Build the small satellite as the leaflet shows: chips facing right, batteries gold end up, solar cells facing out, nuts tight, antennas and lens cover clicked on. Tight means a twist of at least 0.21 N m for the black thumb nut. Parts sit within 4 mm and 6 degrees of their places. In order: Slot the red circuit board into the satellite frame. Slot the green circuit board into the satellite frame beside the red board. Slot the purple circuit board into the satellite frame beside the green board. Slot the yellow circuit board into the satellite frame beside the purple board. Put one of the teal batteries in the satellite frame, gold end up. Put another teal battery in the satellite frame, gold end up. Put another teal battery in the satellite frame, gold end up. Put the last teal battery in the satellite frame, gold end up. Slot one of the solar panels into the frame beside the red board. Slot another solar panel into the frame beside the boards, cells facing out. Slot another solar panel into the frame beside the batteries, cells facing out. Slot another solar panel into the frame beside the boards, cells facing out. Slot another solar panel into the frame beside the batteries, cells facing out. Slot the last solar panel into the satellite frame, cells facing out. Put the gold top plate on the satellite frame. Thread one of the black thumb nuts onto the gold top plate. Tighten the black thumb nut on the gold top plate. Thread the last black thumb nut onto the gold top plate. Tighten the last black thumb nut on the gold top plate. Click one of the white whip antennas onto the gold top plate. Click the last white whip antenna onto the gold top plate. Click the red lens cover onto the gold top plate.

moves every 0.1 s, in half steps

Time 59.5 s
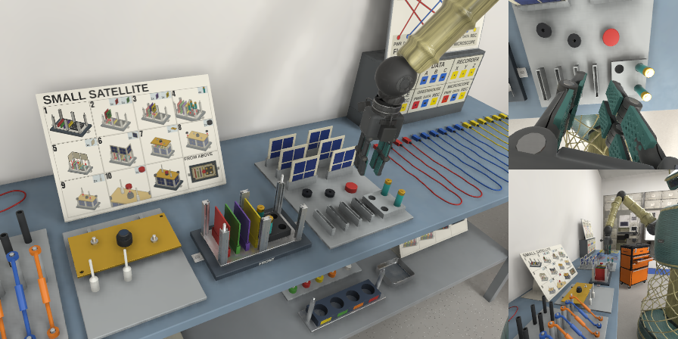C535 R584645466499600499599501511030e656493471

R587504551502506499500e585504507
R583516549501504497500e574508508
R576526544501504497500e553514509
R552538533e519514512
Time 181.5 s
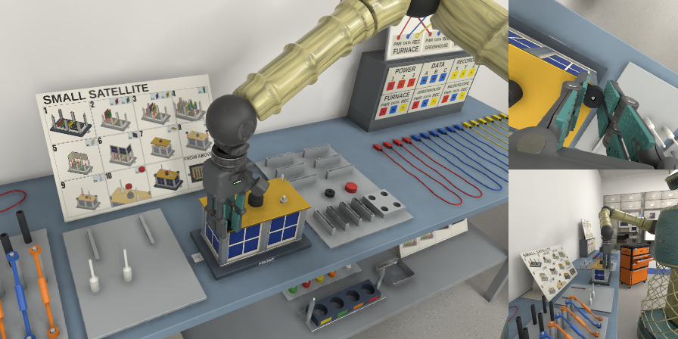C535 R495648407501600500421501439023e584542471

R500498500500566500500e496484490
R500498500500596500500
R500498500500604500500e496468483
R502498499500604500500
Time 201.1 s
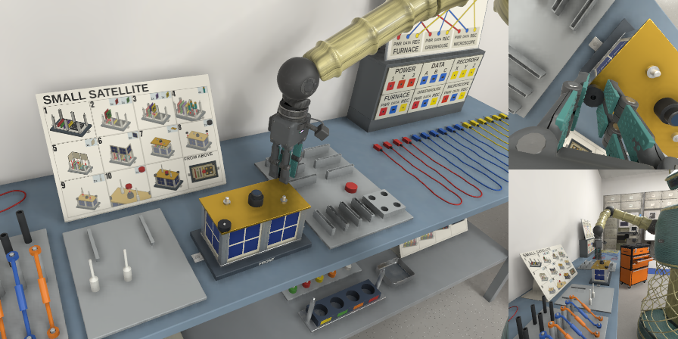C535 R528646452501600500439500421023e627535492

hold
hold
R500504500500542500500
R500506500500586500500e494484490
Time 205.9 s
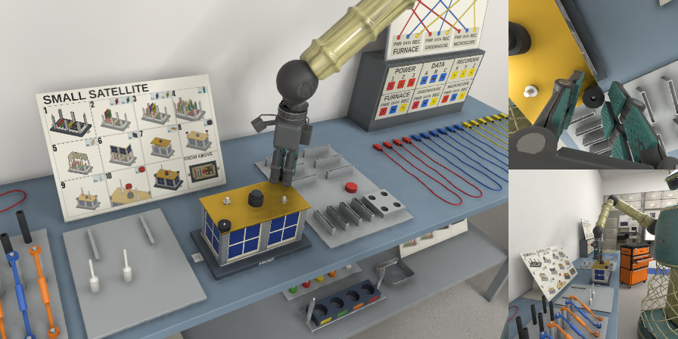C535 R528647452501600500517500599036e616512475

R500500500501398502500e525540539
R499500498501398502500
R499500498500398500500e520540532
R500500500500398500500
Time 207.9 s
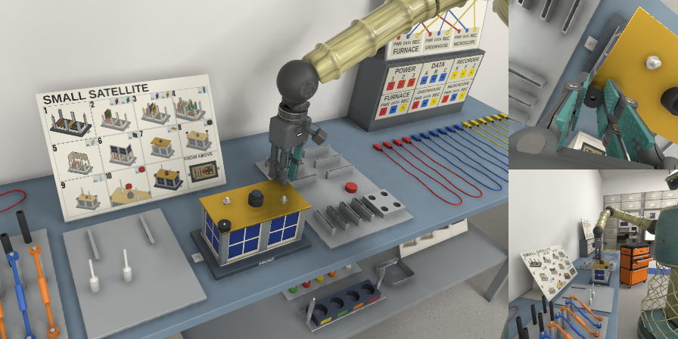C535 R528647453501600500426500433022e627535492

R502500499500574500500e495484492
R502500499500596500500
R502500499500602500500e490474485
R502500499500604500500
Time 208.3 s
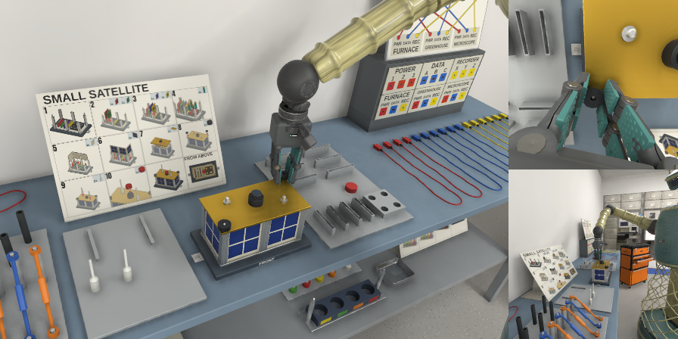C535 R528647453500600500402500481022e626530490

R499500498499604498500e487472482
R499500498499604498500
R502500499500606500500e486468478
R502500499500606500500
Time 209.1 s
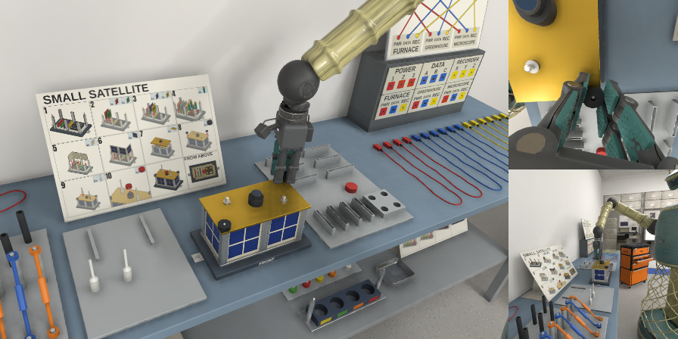C535 R528647453500600500496500600022e618514478

R499500498501606497500e474462459
R499500498501608497500
R501500497500608500500e468456449
R501500497500606500500
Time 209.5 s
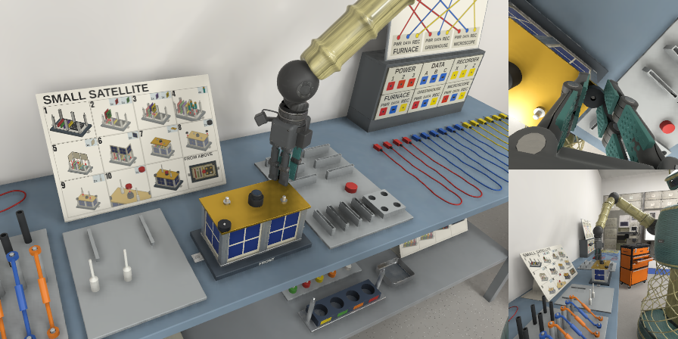C535 R528647453500600500571500571022e612505468

R501500497499606498500e464460440
R501502497499606498500e462462436
R501502497502606499500e461464435
R501502497502608499500
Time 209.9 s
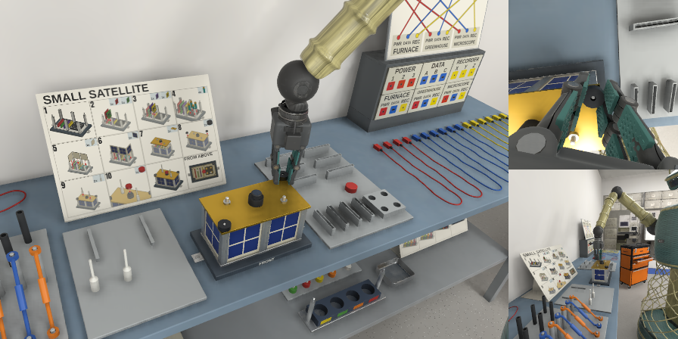C535 R528647453500600500600500497022e604497455

R501502497499608498500
R501502497499606498500e458476430
R501502497501606497500
R502502499501606497500e458484430
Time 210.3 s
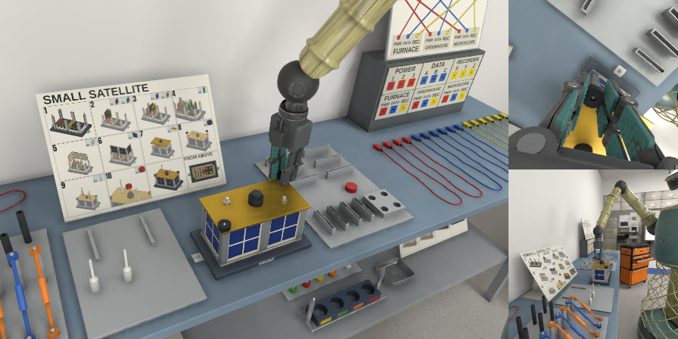C535 R528647453500600500566500424022e595491439

R501502497501606497500
R502502499501586497500
R501502497502544499500e483498473
hold
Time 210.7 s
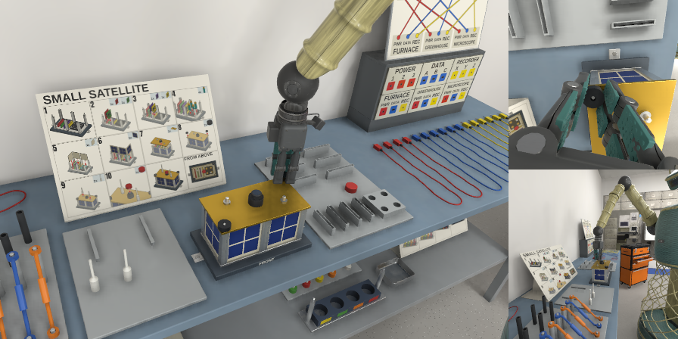C535 R528647453500600500511500401022e589489428

hold
hold
R502502499499498498514
hold
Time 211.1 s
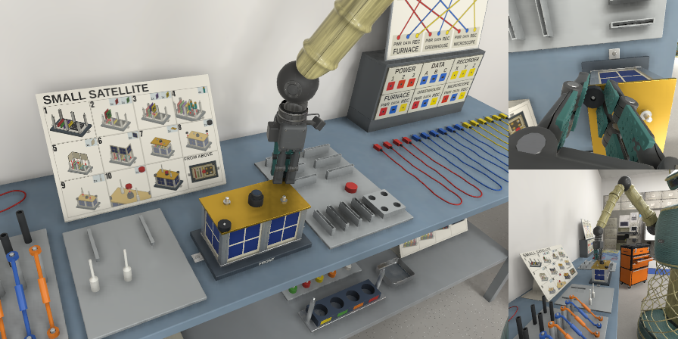C535 R528647453500600500510500401022e589489429

R502502499500498500500
hold
hold
hold
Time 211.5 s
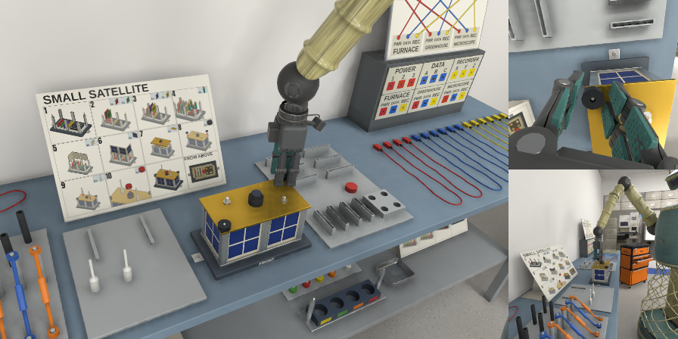C535 R528648453500600500511500401036e589489429

R499498498500478500500
R499498498500438500500
R500500500500406500500
R500500500500396500500e538516568
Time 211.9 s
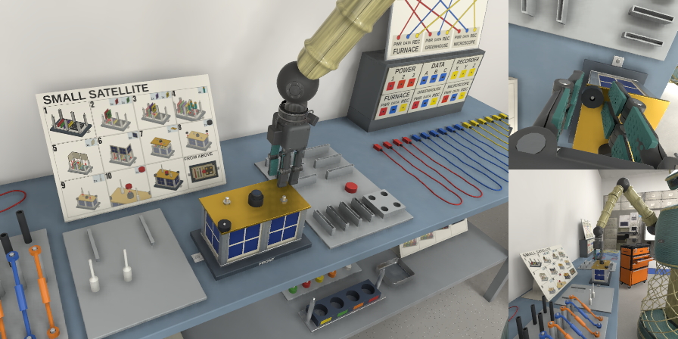C535 R528647452500600500550500414036e593490435

R500500500500396500500
R500500500500396500500
R499498498500396500500e542528573
R499498498500396500500
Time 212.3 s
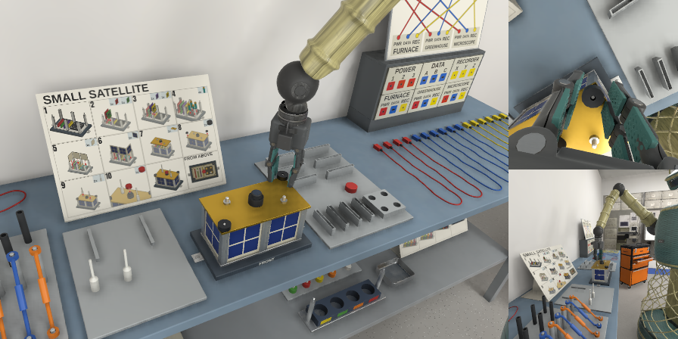C535 R528647452501600500597500477036e602495450

R500500500500396500500
R500500500500396500500e539540570
R499500498500396500500
R500500500500396500500
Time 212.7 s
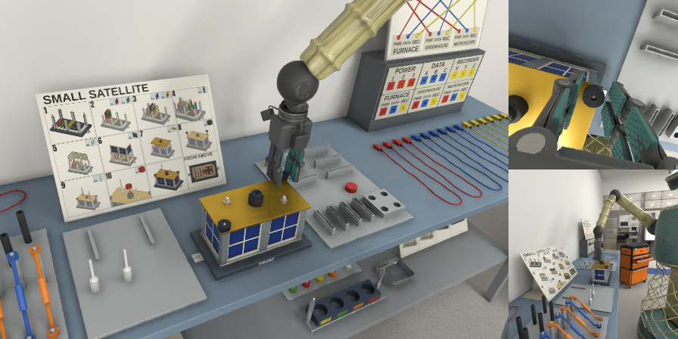C535 R528647452500600500584499554036e610503465

R500500500500396500500e534546557
R501500497500396500500
R502500499499396498500e528546548
R500500500500396500500
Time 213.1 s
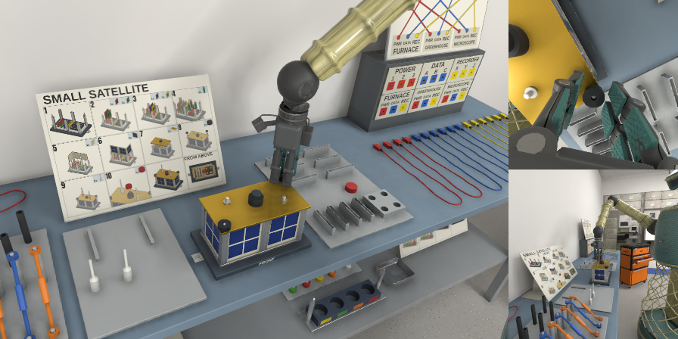C535 R528647452501600500520500598036e617513476

R500500500500396500500e524542537
R500500500500394500500
R499500498500394500500e520540532
R499500498500396500500
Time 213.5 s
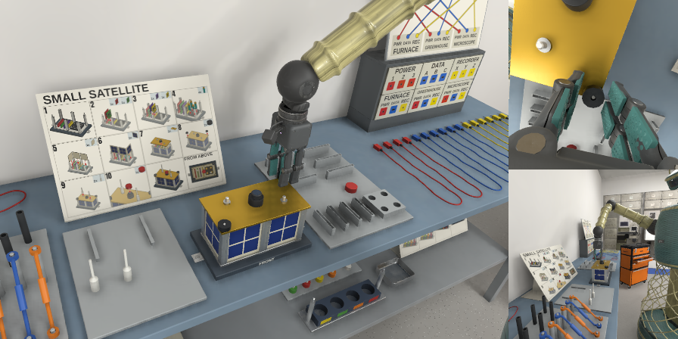C535 R528647452501600500443500582036e622522484

R500502500500396500500e516536525
R499500498500396500500
R502500499500396500500e514532522
R500498500500396500500
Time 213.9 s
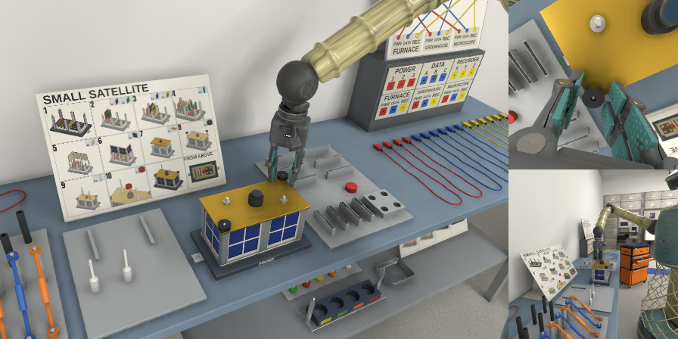C535 R528647452501600500401501516036e625529489

R500500500498396501500e511530517
R499500498498398501500e512530516
R499500498500416500500
R500500500500454500500
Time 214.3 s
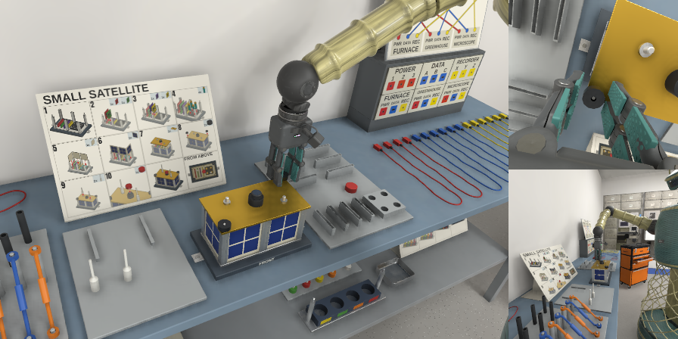C535 R528648453501600500416501445036e627534492

hold
hold
R500500500500502500464
hold
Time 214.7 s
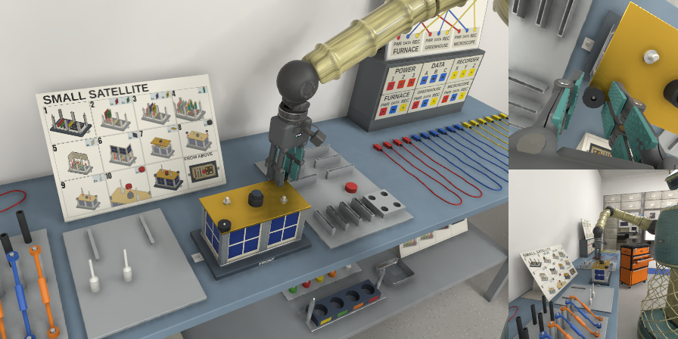C535 R528648453501600500420500441036e627534492

hold
hold
R502498499500516500500e500500500
R502498499500556500500
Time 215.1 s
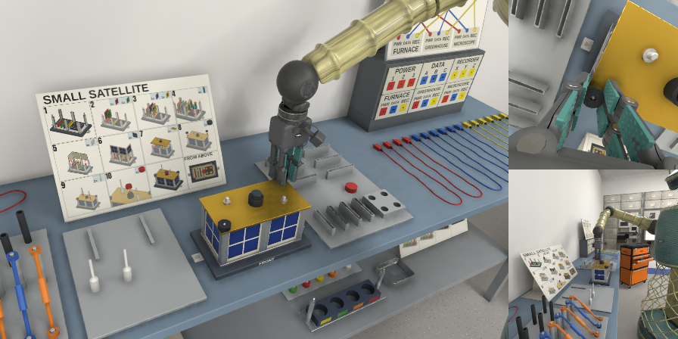C535 R528648453501600500418500442022e627534492

R502500499500590500500e492478488
R501500497502602499500e492476488
R500500500500604500500
R500500500500604500500e488470481
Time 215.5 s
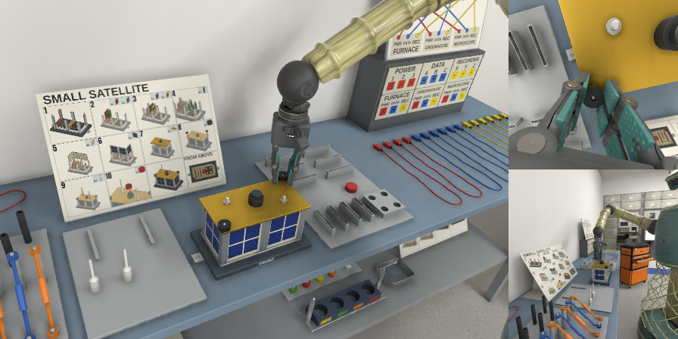C535 R528648453500600500401500514022e625529489

R502500499501604497500
R502500499499604498500e486468478
R499500498500604500500e486468478
R502500499501604497500
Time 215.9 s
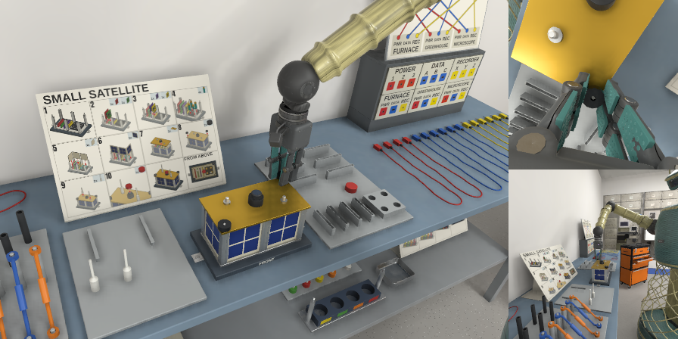C535 R528648453500600500441500581022e622522484

R499500498499606498500e481462470
R499500498499608498500e481464470
R499500498499608498500e476460463
R501500497500608500500e474458459
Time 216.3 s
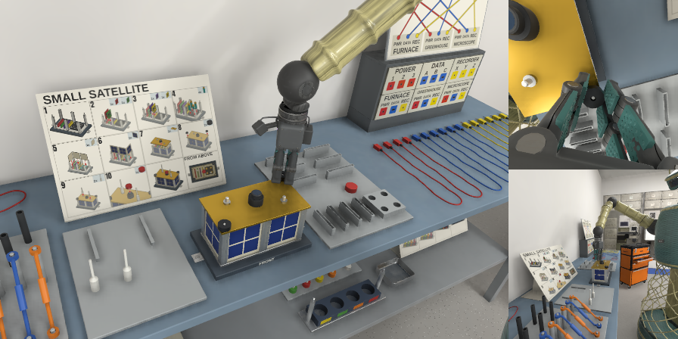C535 R528648453500600500519500598022e617513477

R501500497500608500500
R501500497499608498500e468456449
R501500497499608498500e467458445
R501500497501608497500e465460442
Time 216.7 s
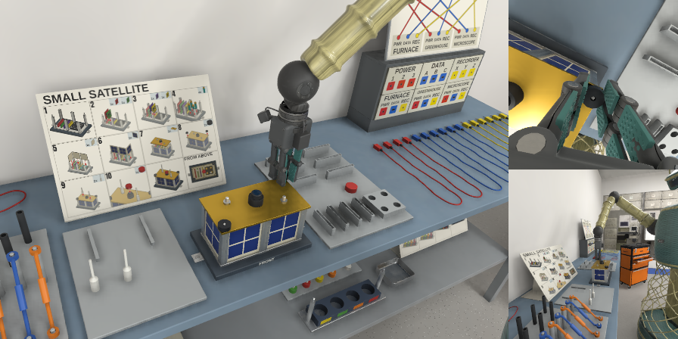C535 R528648453500600500585500552022e611504466

R501500497501608497500
R501500497499608498500e459462431
R501500497501608497500e459466431
R501500497501608497500
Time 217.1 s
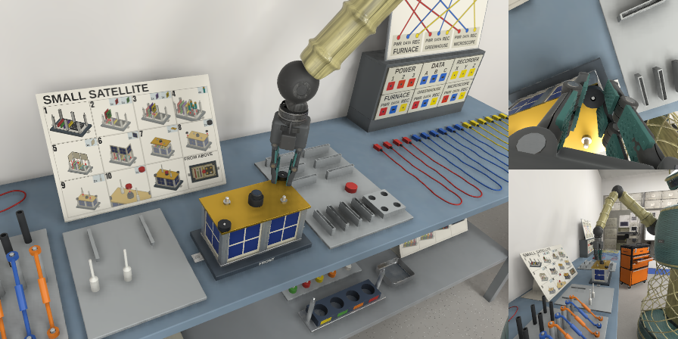C535 R528648453500600500596500472022e602495452

R501500497501608497500e457472428
R501500497501608497500
R501500497501608497500
R501500497502608499500e459486429
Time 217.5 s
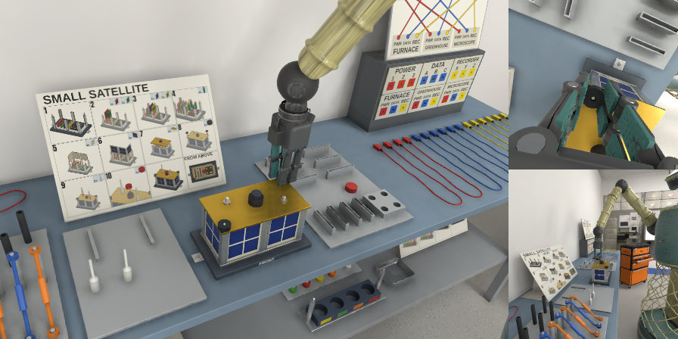C535 R528648453500600499543499410022e593490436

R502500499502602499500
R502500499500566500500
hold
hold
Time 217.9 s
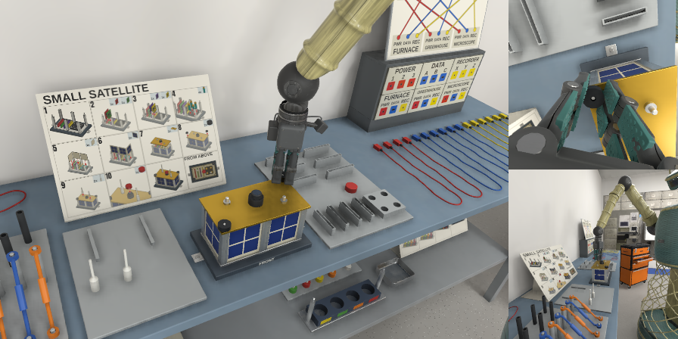C535 R528648453500600500494500400022e588489427

R502500499501500497513
hold
R499500498500498500500
hold
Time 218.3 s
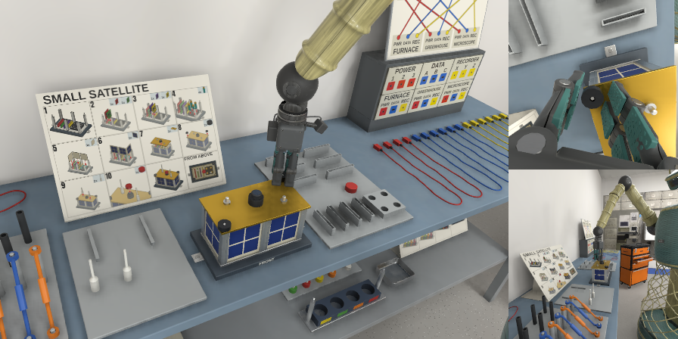C535 R528648452501600500494500400035e588489427

R500500500500494500500
R500500500500460500500
R499500498500418500500e529506553
R500500500500398500500
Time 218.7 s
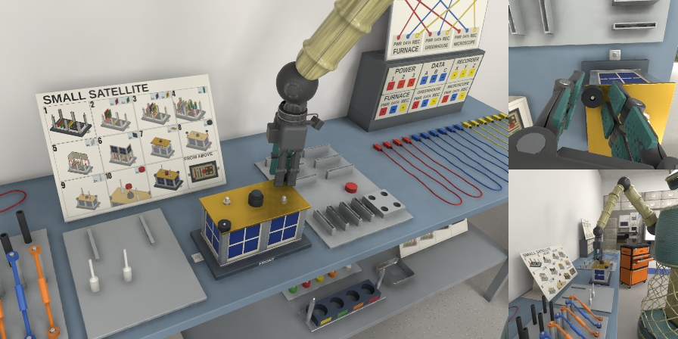C535 R528648452501600500526500403035e591490432

R501500502500396500500e539516570
R502500499500396500500
R499498498498396501500
R500498500498396501500e542528573
